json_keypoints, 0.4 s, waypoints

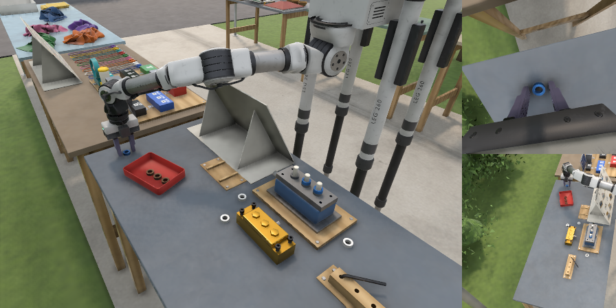R 814 -350 15, 0 0 -100, -100 0 0, 38. Base. Camera 1037 599 639, -48 -66 -58, -81 58 0
{"arm": {"points": [813.6, -350.3, 135.2, 843.0, -350.1, 15.3, 785.1, -349.8, 15.1]}, "base": [0.0, 0.0, 0.000]}

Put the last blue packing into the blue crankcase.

{"arm": {"points": [814.9, -348.8, 135.6, 833.9, -349.4, 15.6, 795.9, -349.1, 15.6]}, "base": [0.0, 0.1, 0.000]}
